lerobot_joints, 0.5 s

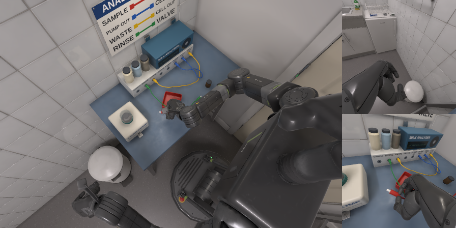R joints 42 27 -74 117 8 -103 132, 415 -70 70, 29 33 -90, 62 -78 -9, 0, tips 18 35 106, 19 53 107, 7 43 65, -10 40 58, -21 40 53. L joints 10 23 14 131 7 -105 83, 421 383 199, 53 -28 -80, -25 -95 17, 9, tips 18 -30 107, 17 -65 108, 6 -44 74, -10 -40 66, -21 -39 60. Torso joints 370. Base. Camera 180 211 958, 22 -30 -93, -79 -61 1
{"right_j1.pos": 41.7, "right_j2.pos": 27.1, "right_j3.pos": -73.9, "right_j4.pos": 116.8, "right_j5.pos": 7.6, "right_j6.pos": -102.8, "right_j7.pos": 132.1, "right_grip.pos": 0, "right_thumb_x.pos": 17.6, "right_thumb_y.pos": 35.3, "right_thumb_z.pos": 106.2, "right_index_x.pos": 19.2, "right_index_y.pos": 53.0, "right_index_z.pos": 107.5, "right_middle_x.pos": 6.5, "right_middle_y.pos": 43.3, "right_middle_z.pos": 65.2, "right_ring_x.pos": -9.5, "right_ring_y.pos": 39.8, "right_ring_z.pos": 58.4, "right_little_x.pos": -21.0, "right_little_y.pos": 39.8, "right_little_z.pos": 52.5, "left_j1.pos": 9.5, "left_j2.pos": 23.2, "left_j3.pos": 14.0, "left_j4.pos": 130.7, "left_j5.pos": 6.6, "left_j6.pos": -105.0, "left_j7.pos": 83.3, "left_grip.pos": 10, "left_thumb_x.pos": 17.6, "left_thumb_y.pos": -29.7, "left_thumb_z.pos": 106.6, "left_index_x.pos": 17.5, "left_index_y.pos": -64.8, "left_index_z.pos": 108.0, "left_middle_x.pos": 6.3, "left_middle_y.pos": -43.5, "left_middle_z.pos": 74.5, "left_ring_x.pos": -9.7, "left_ring_y.pos": -40.3, "left_ring_z.pos": 65.8, "left_little_x.pos": -21.4, "left_little_y.pos": -39.1, "left_little_z.pos": 59.6, "t1.pos": 369.6, "forward.pos": 0.0, "left.pos": 0.0, "turn_left.pos": 0.0}

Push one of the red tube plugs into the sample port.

{"right_j1.pos": 42.7, "right_j2.pos": 15.3, "right_j3.pos": -65.6, "right_j4.pos": 99.3, "right_j5.pos": 8.1, "right_j6.pos": -108.9, "right_j7.pos": 141.1, "right_grip.pos": 0, "right_thumb_x.pos": 17.9, "right_thumb_y.pos": 40.2, "right_thumb_z.pos": 104.0, "right_index_x.pos": 19.8, "right_index_y.pos": 49.2, "right_index_z.pos": 105.7, "right_middle_x.pos": 6.5, "right_middle_y.pos": 45.1, "right_middle_z.pos": 62.4, "right_ring_x.pos": -10.5, "right_ring_y.pos": 41.5, "right_ring_z.pos": 56.4, "right_little_x.pos": -21.3, "right_little_y.pos": 41.5, "right_little_z.pos": 51.1, "left_j1.pos": 9.5, "left_j2.pos": 23.2, "left_j3.pos": 14.0, "left_j4.pos": 130.7, "left_j5.pos": 6.6, "left_j6.pos": -105.0, "left_j7.pos": 83.3, "left_grip.pos": 10, "left_thumb_x.pos": 17.3, "left_thumb_y.pos": -29.1, "left_thumb_z.pos": 106.4, "left_index_x.pos": 17.5, "left_index_y.pos": -64.4, "left_index_z.pos": 108.0, "left_middle_x.pos": 6.2, "left_middle_y.pos": -43.7, "left_middle_z.pos": 74.7, "left_ring_x.pos": -9.7, "left_ring_y.pos": -41.0, "left_ring_z.pos": 65.8, "left_little_x.pos": -20.8, "left_little_y.pos": -39.1, "left_little_z.pos": 59.0, "t1.pos": 369.9, "forward.pos": 0.1, "left.pos": 0.0, "turn_left.pos": 0.0}
